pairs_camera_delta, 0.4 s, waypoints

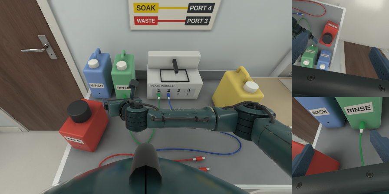R -110 11 573, -41 -22 88, 91 -10 40, 100. L -286 -97 38, 0 67 74, -100 0 0, 110. Base. Head 0 48. Camera 579, 0 -67 -74

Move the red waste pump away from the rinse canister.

R: position x=-19 y=+3 z=-68 rotation rx=+2.5 ry=-5.8 rz=-16.8 | L: position x=+0 y=+0 z=+0 | base forward=+0 left=+0 turn_left=+0.0
